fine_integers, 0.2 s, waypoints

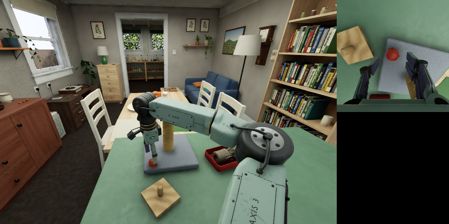R 695 181 96, 6 -4 -100, 84 55 3, 67. Base. Camera 246 18 519, 89 18 -42, 20 -98 0
69472,18060,9580,14595,27043,-102,6707,0,0,0

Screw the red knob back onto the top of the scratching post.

69375,18040,8380,14625,27032,-77,6305,-10,-5,-5
